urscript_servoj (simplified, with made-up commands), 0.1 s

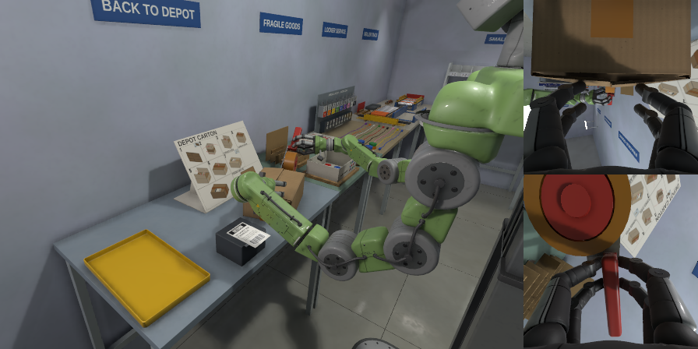R joints 32 25 28 45 100 -73 -94, 753 -363 162, 87 48 -10, -21 55 80, 15, tips 18 -16 147, 18 15 146, -18 17 146, -18 -14 146. L joints 6 4 38 73 95 -107 -117, 605 30 135, 33 -85 -42, 93 36 1, 70, tips 18 43 147, 18 -44 147, -18 -46 146, -18 46 146. Torso joints 621. Base. Camera 33 792 614, 57 -71 -41, -77 -63 3
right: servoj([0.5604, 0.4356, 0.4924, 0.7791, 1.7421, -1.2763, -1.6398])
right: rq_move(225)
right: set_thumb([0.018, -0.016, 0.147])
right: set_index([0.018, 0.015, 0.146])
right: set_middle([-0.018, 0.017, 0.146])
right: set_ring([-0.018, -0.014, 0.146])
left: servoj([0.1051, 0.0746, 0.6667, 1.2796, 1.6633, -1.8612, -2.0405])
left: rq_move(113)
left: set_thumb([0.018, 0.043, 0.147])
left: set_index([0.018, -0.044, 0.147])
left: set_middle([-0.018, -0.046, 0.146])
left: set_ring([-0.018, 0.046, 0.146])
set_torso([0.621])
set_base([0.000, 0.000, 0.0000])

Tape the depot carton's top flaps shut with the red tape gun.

right: servoj([0.5559, 0.4158, 0.5312, 0.7941, 1.7357, -1.2951, -1.5427])
right: rq_move(255)
right: set_thumb([0.019, 0.017, 0.128])
right: set_index([0.018, -0.026, 0.118])
right: set_middle([-0.018, -0.025, 0.119])
right: set_ring([-0.018, 0.026, 0.120])
left: servoj([0.1043, 0.0757, 0.6543, 1.2695, 1.6538, -1.8551, -2.0534])
left: rq_move(96)
left: set_thumb([0.020, 0.047, 0.147])
left: set_index([0.018, -0.048, 0.147])
set_base([0.000, 0.000, -0.0002])
